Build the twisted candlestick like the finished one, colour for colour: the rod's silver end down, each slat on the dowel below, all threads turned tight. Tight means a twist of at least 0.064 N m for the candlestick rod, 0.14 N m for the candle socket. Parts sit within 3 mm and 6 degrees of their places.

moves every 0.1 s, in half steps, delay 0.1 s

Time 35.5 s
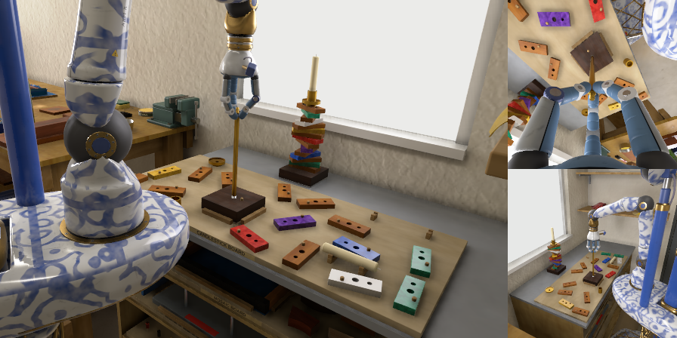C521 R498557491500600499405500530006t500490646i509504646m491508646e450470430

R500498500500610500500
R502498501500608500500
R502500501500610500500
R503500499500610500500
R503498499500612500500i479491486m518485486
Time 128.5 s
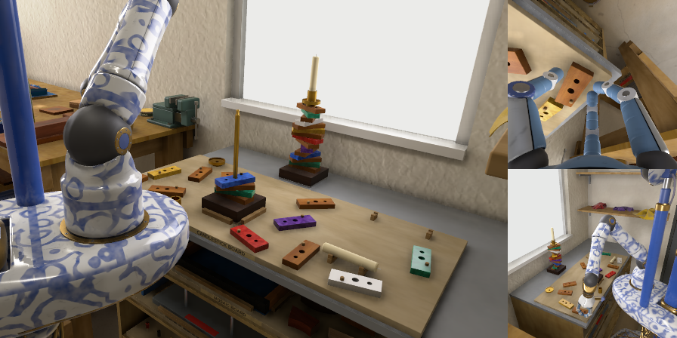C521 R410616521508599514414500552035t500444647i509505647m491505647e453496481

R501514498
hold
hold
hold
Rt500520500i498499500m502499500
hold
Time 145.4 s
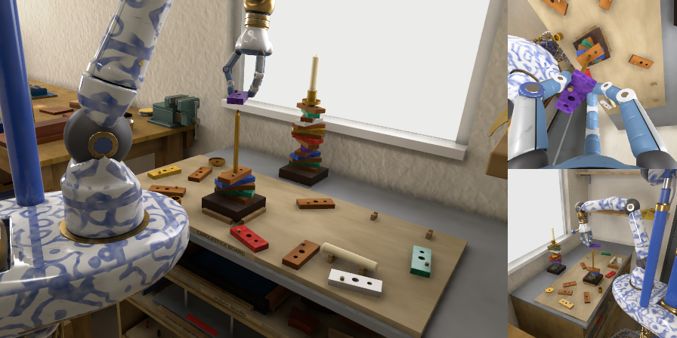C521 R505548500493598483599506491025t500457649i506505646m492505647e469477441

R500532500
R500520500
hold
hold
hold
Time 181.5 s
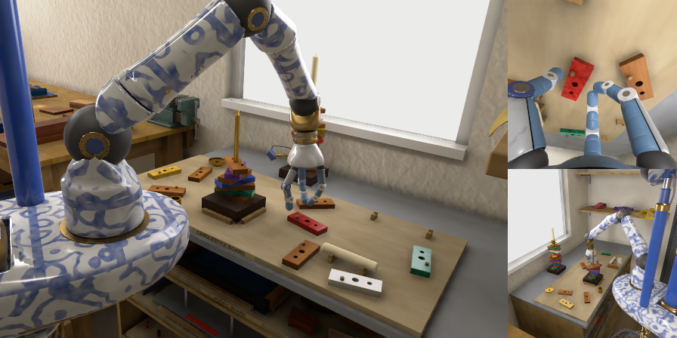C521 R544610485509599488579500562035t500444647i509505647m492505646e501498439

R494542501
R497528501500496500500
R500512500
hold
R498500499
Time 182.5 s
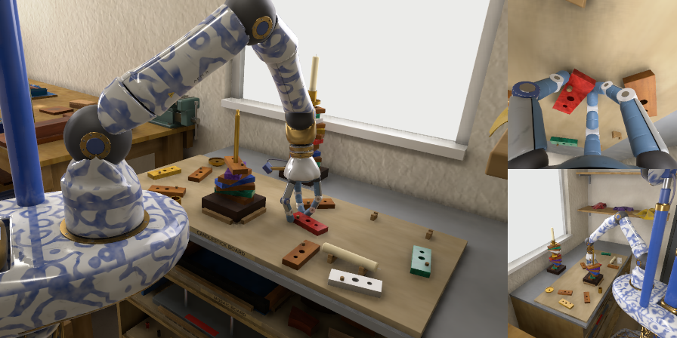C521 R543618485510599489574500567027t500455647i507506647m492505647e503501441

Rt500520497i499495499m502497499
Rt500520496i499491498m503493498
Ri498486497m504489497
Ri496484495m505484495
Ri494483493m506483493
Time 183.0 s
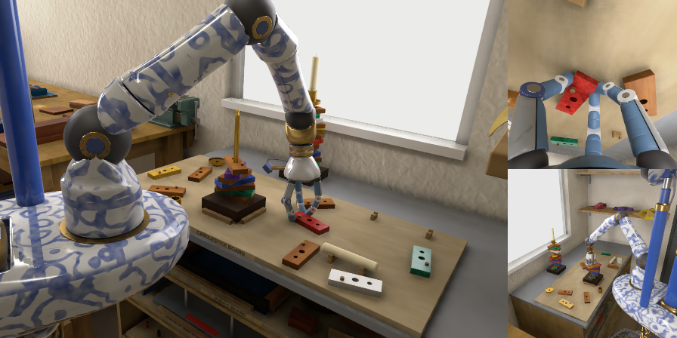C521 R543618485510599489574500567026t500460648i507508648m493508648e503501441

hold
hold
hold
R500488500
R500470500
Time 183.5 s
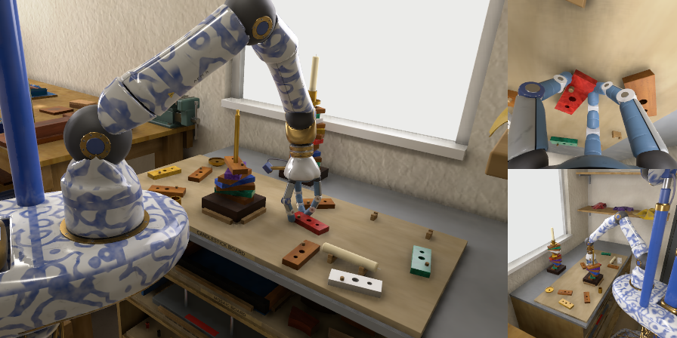C521 R543617485510599489574500567025t500458648i507506647m493506647e503501441

R500438500
R500412500e470460476
R500390500498500499500e462454473
R497378501e456454476
R488374504e450454482
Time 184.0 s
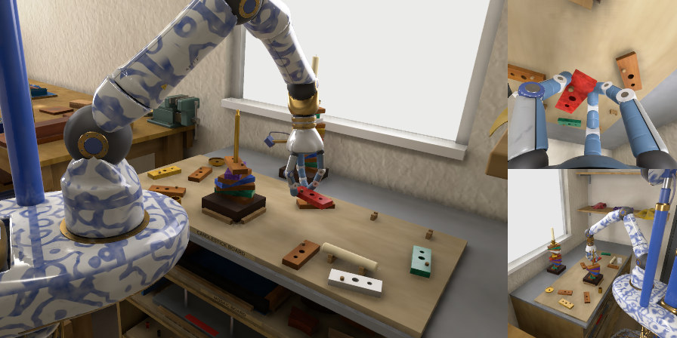C521 R543596485511599489574499567025t500457649i507506647m493505647e497493437

R477378509e447458487
R460382514498500499500e442458491
R444390521
R430400526
R422408528497502501500
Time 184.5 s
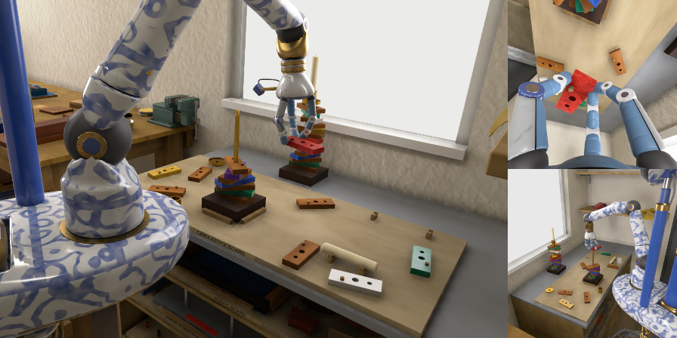C521 R531563489512599488574499567025t500457649i507506647m493505647e478479433

R413412532
R409416534498500499500
R409418534
R410418532
R417426529
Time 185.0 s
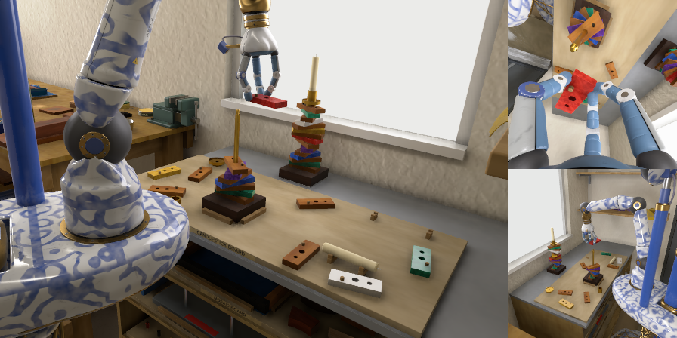C521 R510542497513598487574499567025t500457649i507506647m493505647e464474433

R428436527
R446454520
R468472513
R487488506
hold
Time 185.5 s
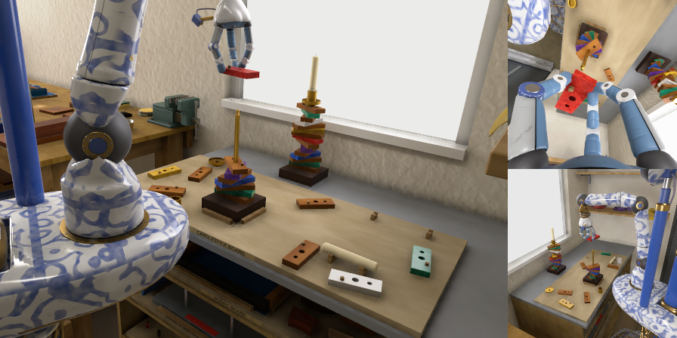C521 R495529502513598487575499567025t500457649i507506647m493505647e457472434

R500500500
hold
hold
R501510498
R501524498497500501500
R501546498
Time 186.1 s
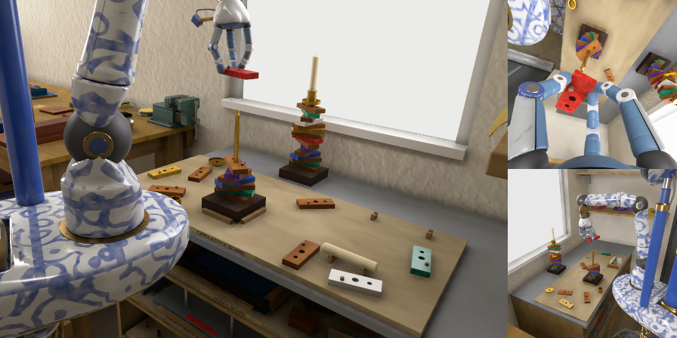C521 R495531502513598486575500567025t500457649i507506647m493505647e458472434

R502564501496500502500
R500568500
R501566498
R501558498
R500546500e516504501
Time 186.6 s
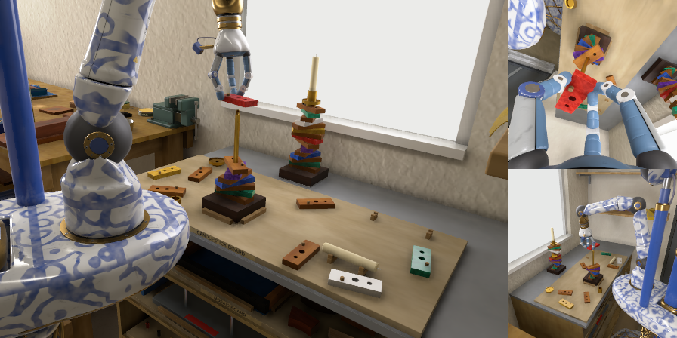C521 R496549501512598484575502567025t500457649i507506647m493505647e461473436

R500532500
R501518498
R500506500
hold
R500500500
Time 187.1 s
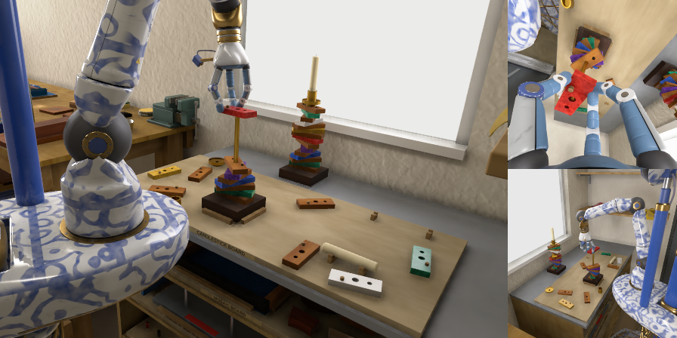C521 R496554501512598484574502567025t500457649i507506647m493505647e463474436

hold
hold
R500496500
R500492500502500501500
hold
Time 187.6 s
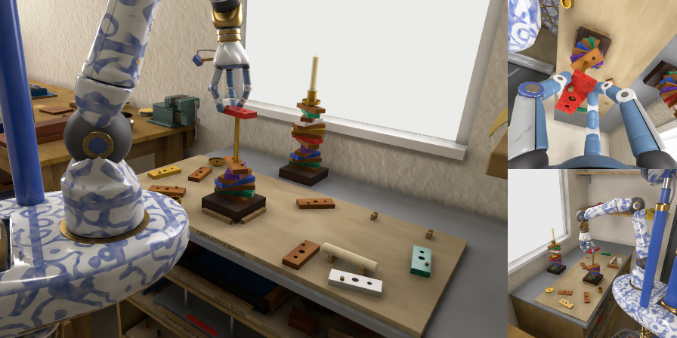C521 R496553502511598485575502567025t500457649i507506647m493505647e463474436

hold
hold
R500502500
R500504500
R500504500
R500502500
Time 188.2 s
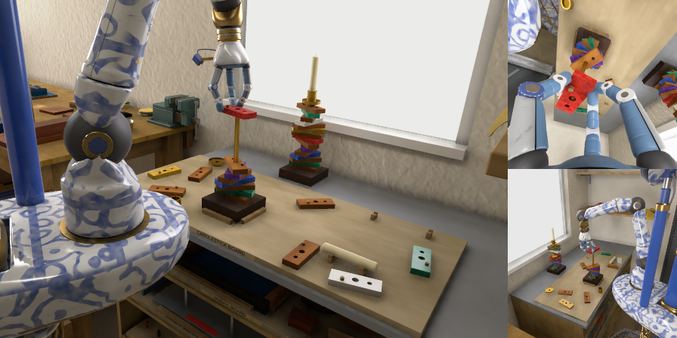C521 R496554502511598485575502567025t500457649i507506647m493505647e463474436

hold
hold
R500508500501500503500
R503520499502500504500
R503540499502500504500
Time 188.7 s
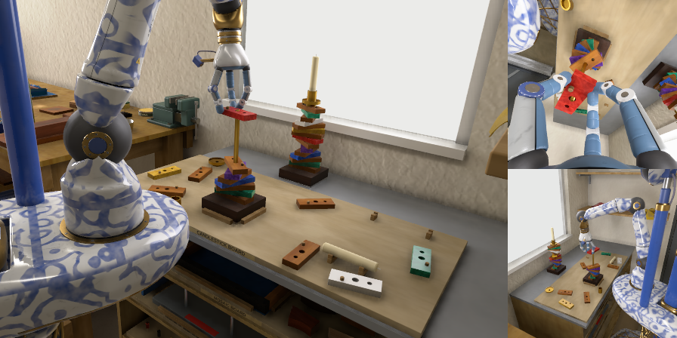C521 R496555502510598485574502567025t500457649i507506647m493505647e463474436

R500558500
R500572500502500501500
R500580500503500502500
R501576498503500502500
R500564500
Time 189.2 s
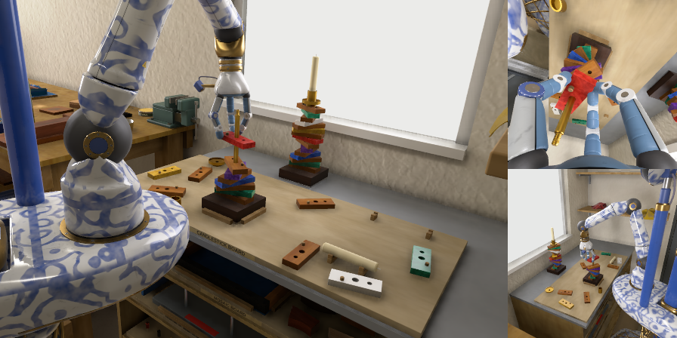C521 R496573502508599487574503567025t500457649i507506647m493505647e469476439

R500546500
R498530499
R500518500
R500514500498502499500
R500510500497502498500
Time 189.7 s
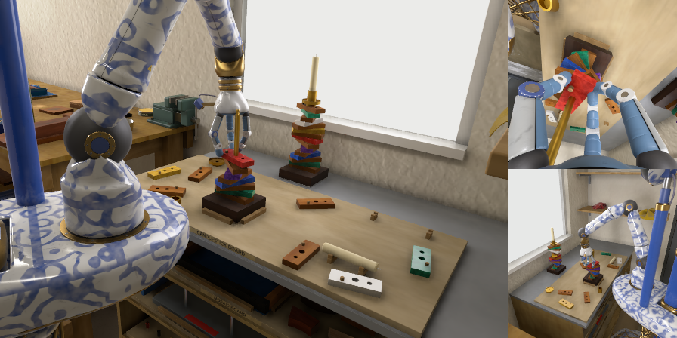C521 R496583502508599487575503566025t500457649i507506647m493505647e474479442

R500508500
R500504500499500497500
hold
hold
Rt500516497i500499500m500499500
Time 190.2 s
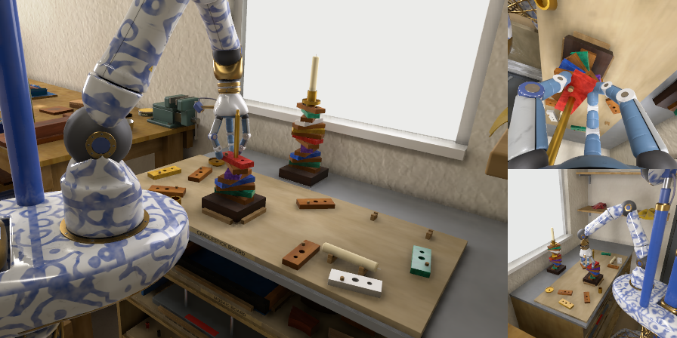C521 R496584502509599486575502566025t500457649i507505647m493505647e474479443

Rt500505499
Rt500499500i501500500m500499500
Rt500498500m499499499
Rt500498500i502499499m498499499
R500498500t500498500i503500500m497500500
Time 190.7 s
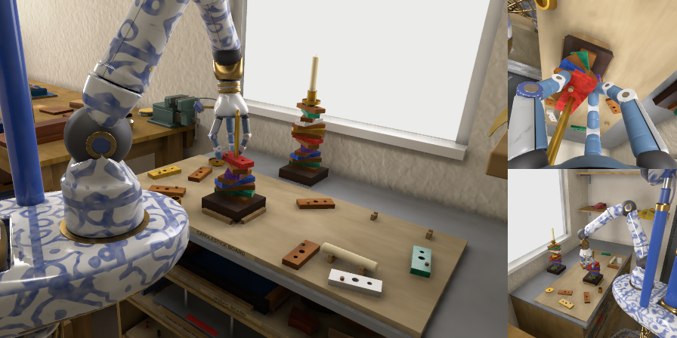C521 R496584502509599486575502566028t500455649i508507647m492507647e474479443

R497490505t500495499i508503500m493503500
R490480512t500491498i517508499m483509499
R473472528t500488498i524513499m476513499e497500505
R457470544500496500500t500487499i526514500m473515500
R438486560500484500500t500486500i524513500m476513500
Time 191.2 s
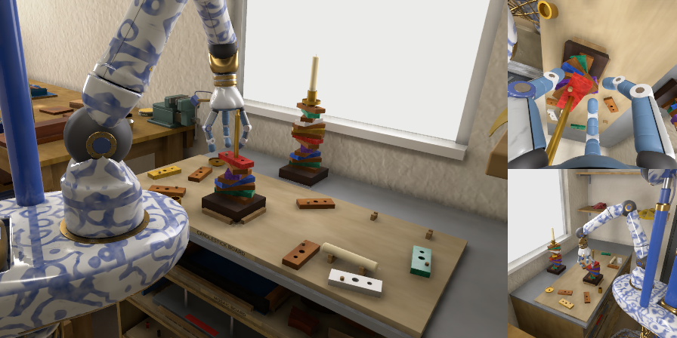C521 R492580506510599486575502566063t500444647i526516646m474516646e473479444

R419508567500472500500t500490500i516509500m484509500
R408526562502458501500t500496500
R405538551502448501500t500501500
R404550531503446499500t500503500
R403560514504450500500t500504500
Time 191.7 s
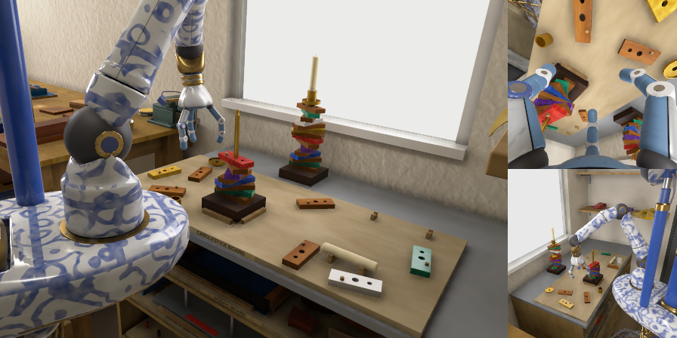C521 R469585521514599490548502588099t500434647i546527647m454527647e472483455

R406566498503456502500t500505500e493518536
R410570492502462501500t500505500
R424564489502470501500t500505500
R435556486502476501500t500504500
R455538488502484501500t500504500
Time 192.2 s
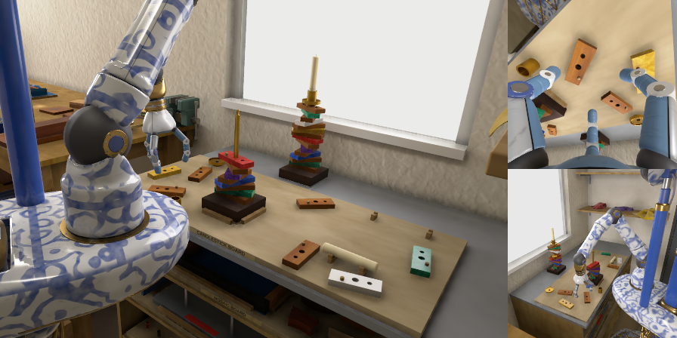C521 R446602520516599497514500599095t500441647i546527647m454527647e468488466

R474522493501492503500t500504500
R488510497t500504500
hold
R501500498500500500500
hold
Rt500498500i491495500m509495500
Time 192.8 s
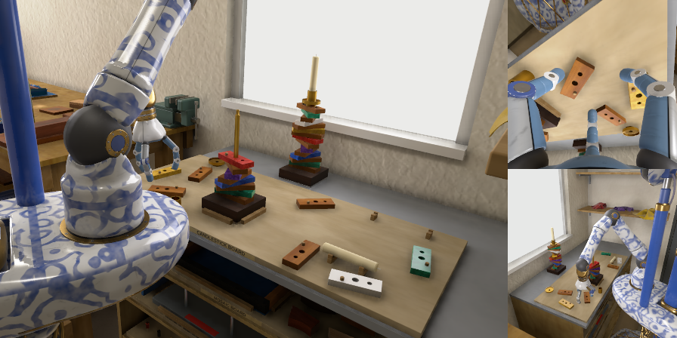C521 R441607518515599499508500600091t500446647i546527647m454527647e466490470

Ri490494502m510494502
Ri494496503m506496503
Ri494496503m506496503
Ri494496503m506496503
Ri492495501m508495501
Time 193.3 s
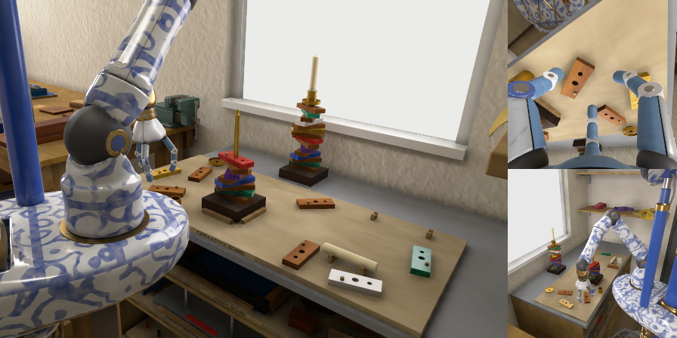C521 R441607518515599499508500600077t500444647i536521650m464521650e466490470

Ri490495500m510495500
Ri489494499m511494499
Ri489494499m511494499
Ri490494499m510494499
Ri490494498m510494498
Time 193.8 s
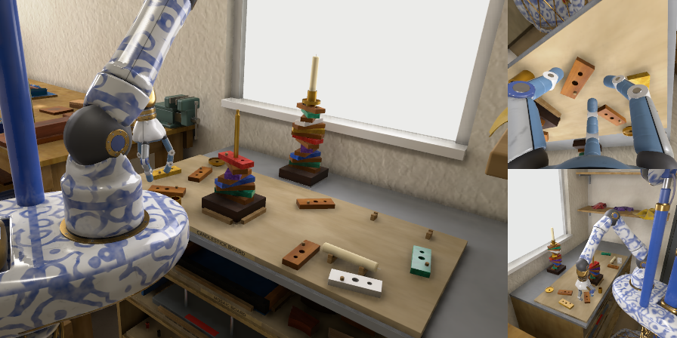C521 R441607518515599499508500600057t500444647i523513650m477513650e466490470

Ri489494498m510494498
Ri490494497m510494497
R500500500
R500508500
R500520500
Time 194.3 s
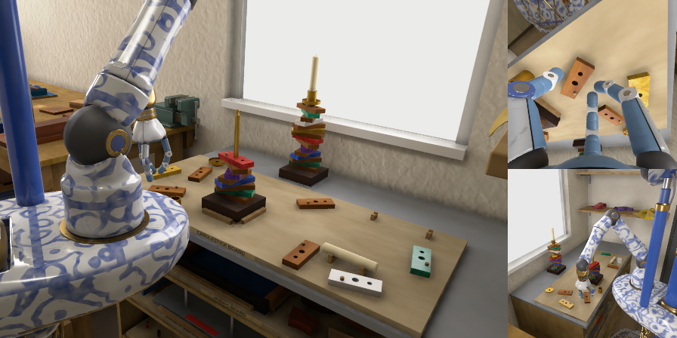C521 R441607518515599499508500600036t500444647i510505647m490506647e466490470

R502534501
R504544500501500498500
R503538499
R500526500
R500514500
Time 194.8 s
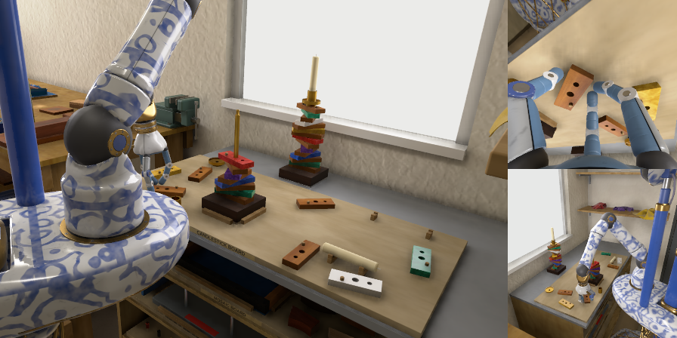C521 R441617518516599499508500600035t500444647i509505647m491505646e466495476

hold
hold
hold
Rt500520500i498499500m502499500
hold
Rt500519499
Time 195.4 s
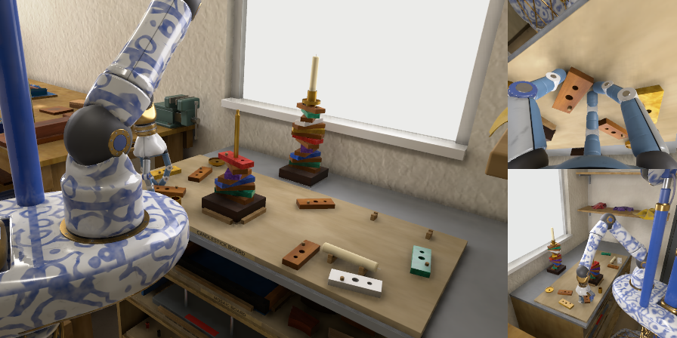C521 R441617518516599499508500600028t500453647i508505647m492505647e466495476

Rt500520498i498497500m502498500
Rt500522496i497493499m503495499
R500500500t500524494i496489497m504491497
Rt500525492i496484494m505486495
Rt500525492i494483493m506483493
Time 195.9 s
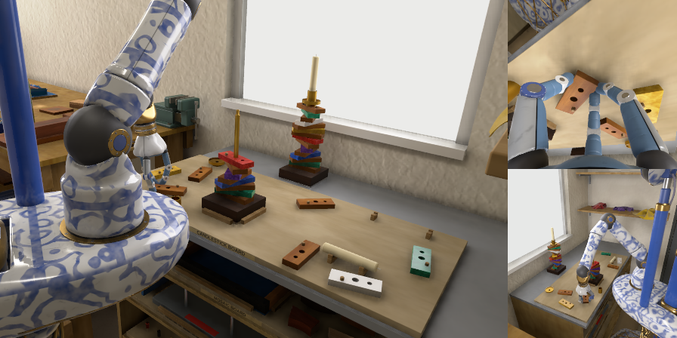C521 R441617518516599499508500600026t500461648i508509648m492509648e466495476

Ri493483492m507482492
hold
hold
R500488500
R501470498e508488484
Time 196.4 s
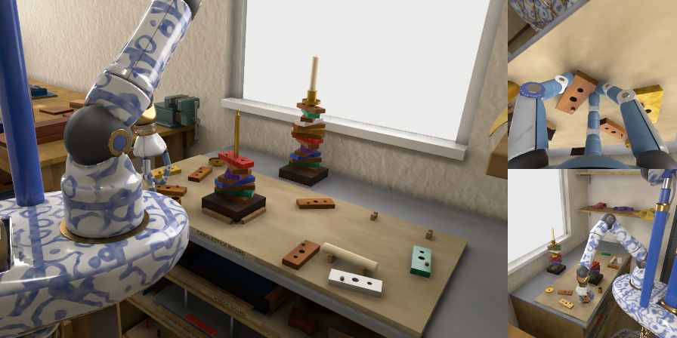C521 R441617518516599499508500600025t500460648i507508648m492508648e466495476

R508442495
R517418492500502500500
R529400488500506500500
R540390483498510499500
R545386482498512499500
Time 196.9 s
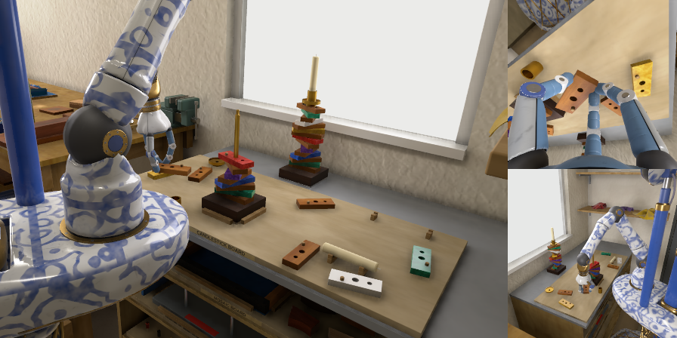C521 R446597517516599499511499599025t500460648i507508648m492508648e467486464

R545386482499512497500e479456415
R545386482499512497500
R546388480498512499500
R551390480498514499500
R557390478499514497500
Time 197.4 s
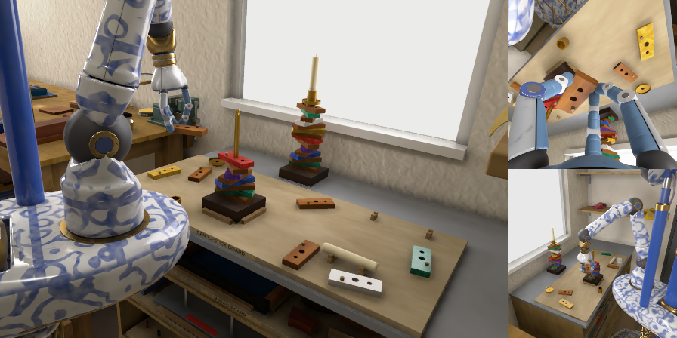C521 R459567512517599497522499598025t500460648i507508648m492508648e459474441

R564396475499514497500
R569402471499514497500
R577408469499514497500
R583414468499512497500
R581426467498510499500
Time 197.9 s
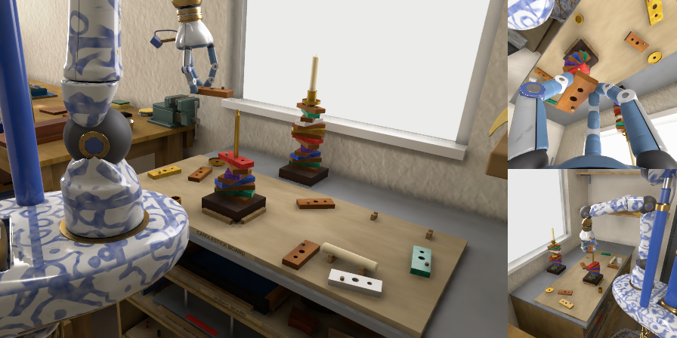C521 R477541505518598496534498594025t500460648i507508648m492508648e443470430

R573440469497508498500
R555462478498506496500
R535476487
R516488494
hold
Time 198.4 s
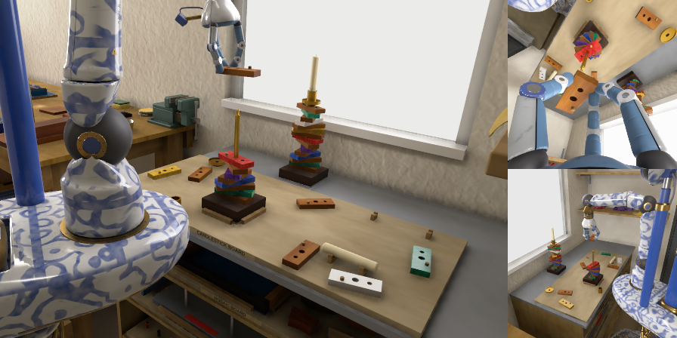C521 R491529499519598494539498592025t500460648i507508648m492508648e444470429

hold
hold
R500510500
R500524500
R500548500
R499566497501500503500
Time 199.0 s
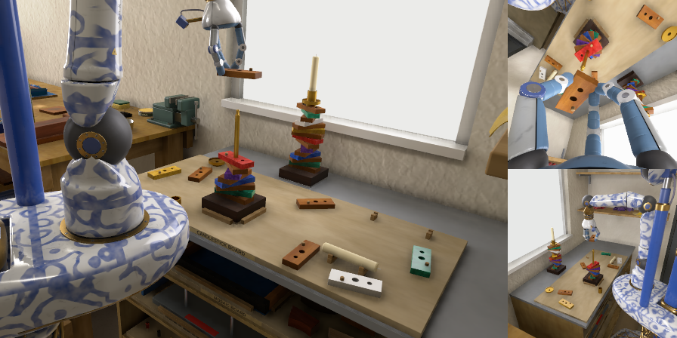C521 R491533499519598494539498592025t500460648i507508648m492508648e445470429

R499572497
R500568500
R499558502
R500546500
R500530500
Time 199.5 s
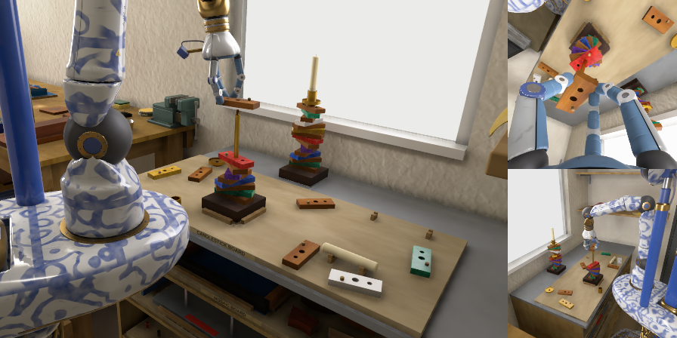C521 R491549499518598494539499592025t500460648i507508648m492508648e448470430

R498518499
R500508500
hold
hold
hold
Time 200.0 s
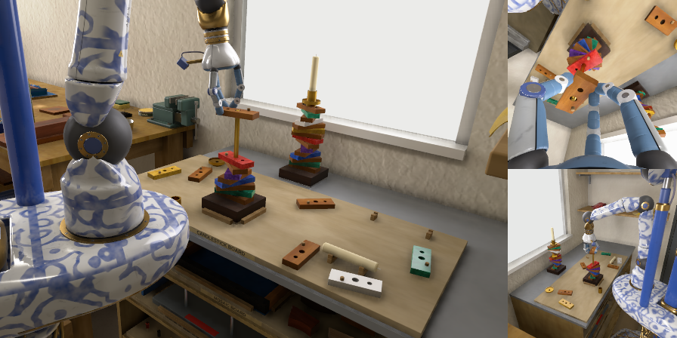C521 R491554499518598494539498592025t500460648i507508648m492508648e450470430

R500506500502500501500
R501518498502500504500
R501536498
R503552499501500503500
R502566501501500503500
R500570500e548512507
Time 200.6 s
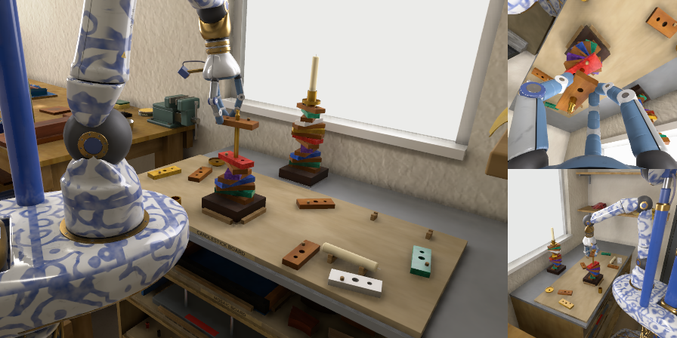C521 R491561499516599495539498592025t500460648i507508648m492508648e453471431

R498566499503500502500
R500552500
R500536500
R500522500500500500500
R500516500498500499500
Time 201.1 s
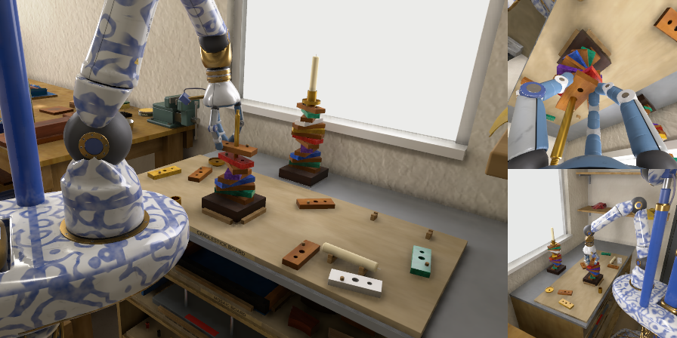C521 R492577499514599497539498592025t500460648i507508648m492508648e463474434

R500512500
R500510500499502497500
R500508500498504496500
hold
hold
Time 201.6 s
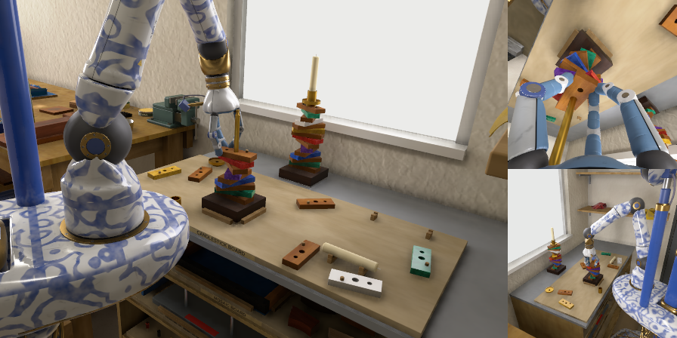C521 R492581499516599495541498591025t500460648i507508648m492508648e466475436

R500500500
hold
Rt500506499i500496499m501497499
Rt500502500i500499500m500499500
Rt500499500i501500500m499500500
Ri501500500m499500500
Rt500499500i502500500m498500500
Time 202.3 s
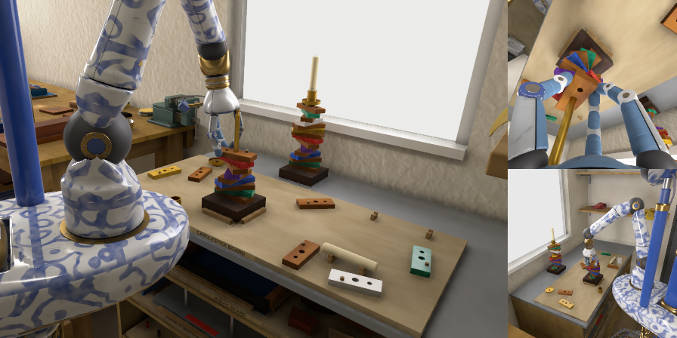C521 R492580499516599494541498591029t500457648i508510648m492509648e466475436

Rt500499500i503501500m497501500
R500498500t500496499i507502499m493503499
R494488501t500491498i516506498m484507498
R486478507t500488498i524510499m477511499
R465470518500498500500t500486499i526512500m475512500
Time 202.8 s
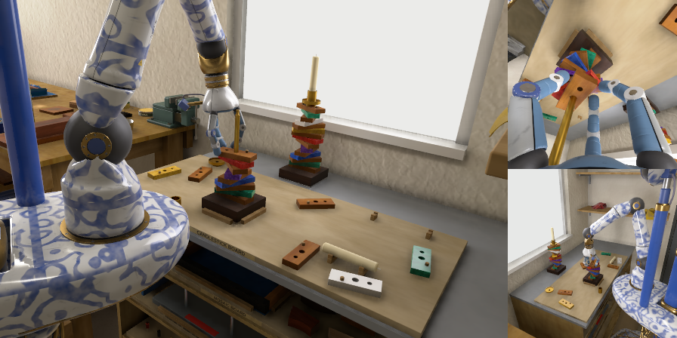C521 R491579499516599495541498591046t500451647i518513647m482513647e465474436

R444470531500492500500t500485500i523512500m477511500
R429490547500470500500t500488500i516509499m483508499
R418516561499448502500t500494500
R417538565499442502500t500500499i505502500m495503500
R417550565501448503500t500503500
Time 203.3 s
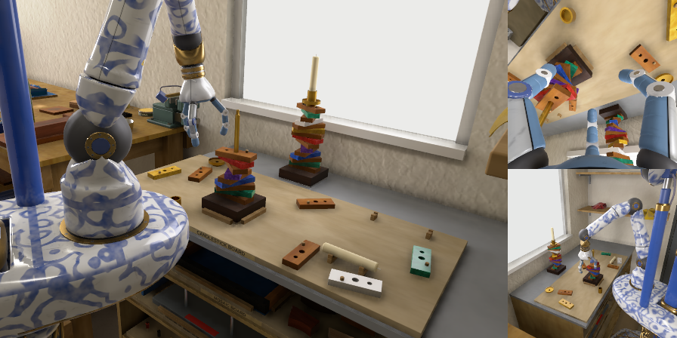C521 R473577511517599498515499599099t500434647i545527646m454526646e463475440

R417554565502452501500t500504500e538538574
R420554565500454500500t500504500
R420556565499448502500t500505500
R420558565501442503500t500505500
R418558564502442501500t500505500
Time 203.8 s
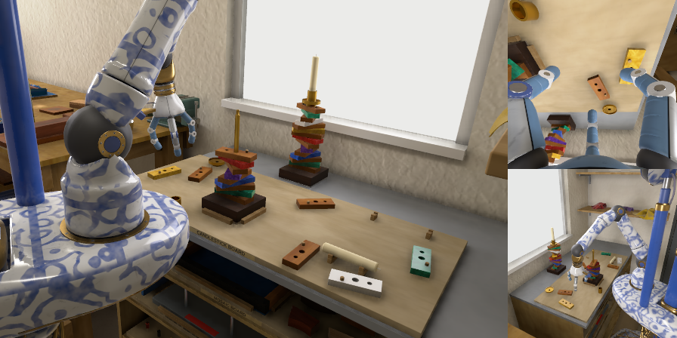C521 R451592528515599505468500595097t500440646i547527647m453527647e471486460

R422554562500446500500t500504500
R430550557500456500500t500504500
R441542547502466501500
R459530533502478501500
R475518520502488501500
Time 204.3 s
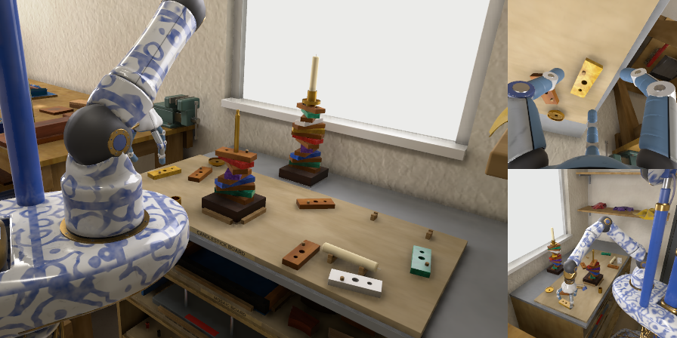C521 R432605543512599510433501574093t500446646i547527647m453527647e468500480

R489508510502494501500e501512510
Re505506503
hold
hold
Rt500498500i491495500m508495500
Ri490494501m511493501
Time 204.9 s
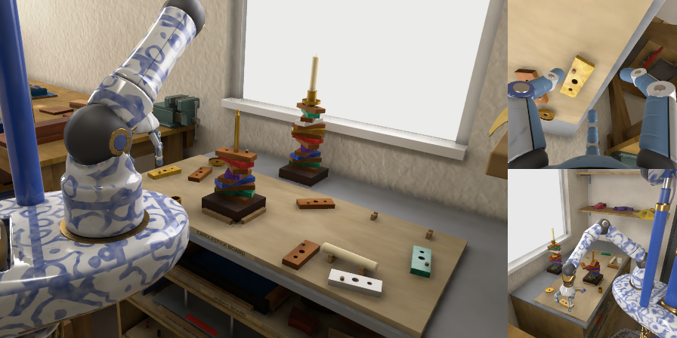C521 R430607545511599511430500571093t500446646i547527647m453527647e467503483

Ri494497503m506497503
Ri494497503m506497503
Ri494497502m506497502
Ri492495501m508495501
Ri491495501m509495501
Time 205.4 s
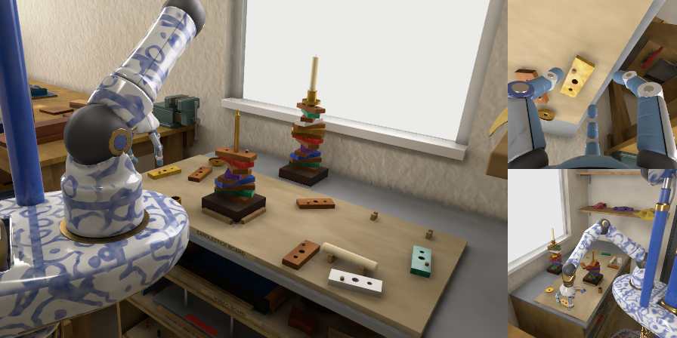C521 R430607545511599511430500571078t500444646i537521650m463521650e467503483

Ri491495500m509495500
Ri490494500m510494500
Ri490494499m511494499
Ri490494498m511494498
Ri489494498m511494498
